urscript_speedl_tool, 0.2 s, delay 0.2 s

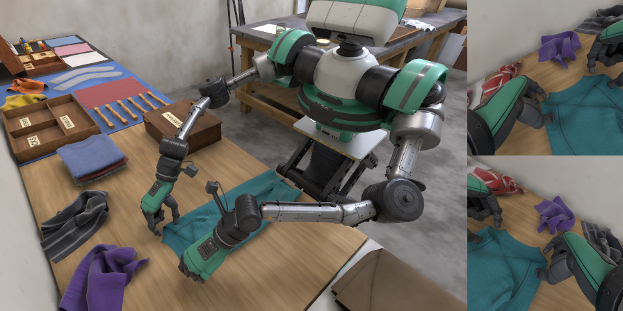R -185 618 447, 20 97 -16, -73 4 -69, 22, tips 15 21 124, 16 73 125, 6 43 74, -10 40 66, -21 39 59. L -90 617 336, -15 96 22, 79 -2 61, 22, tips 15 -21 124, 15 -73 126, 6 -43 74, -10 -40 66, -21 -39 60. Base. Camera 641, 0 63 78, 100 0 0

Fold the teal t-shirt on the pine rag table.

speedl(in_tool([0.001, -0.002, 0.009, 0.00, 0.00, 0.00]), a=5) # right
rq_move(189) # right
set_thumb([0.000, 0.000, 0.000]) # right
set_index([0.000, 0.000, 0.000]) # right
set_middle([0.000, 0.000, 0.000]) # right
set_ring([0.000, 0.000, 0.000]) # right
set_little([0.000, 0.000, 0.000]) # right
speedl(in_tool([0.000, -0.002, 0.003, 0.00, 0.00, 0.00]), a=5) # left
rq_move(190) # left
set_thumb([0.000, 0.000, 0.000]) # left
set_index([0.000, 0.000, 0.000]) # left
set_middle([0.000, 0.000, 0.000]) # left
set_ring([0.000, 0.000, 0.000]) # left
set_little([0.000, 0.000, 0.000]) # left
set_base([0.000, 0.000, 0.00])
